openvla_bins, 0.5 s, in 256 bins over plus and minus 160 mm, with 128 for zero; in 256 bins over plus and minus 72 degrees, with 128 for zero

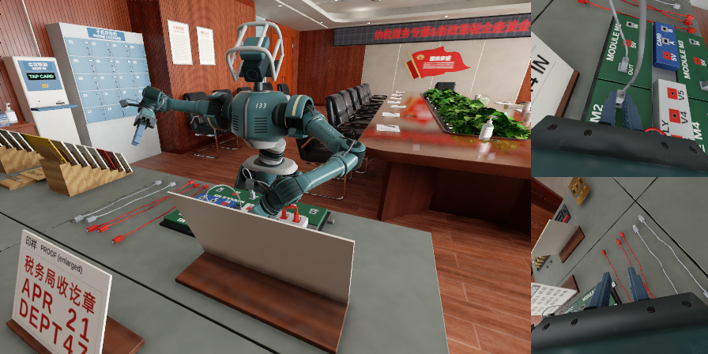R -504 -139 986, -18 95 -27, -61 10 78, 30. L -70 144 806, -64 51 58, 46 -34 82, 13. Base. Camera 512, -1 -92 -38

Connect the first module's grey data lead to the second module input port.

128 128 128 128 128 128 69 129 136 132 128 127 128 0 128 128 128
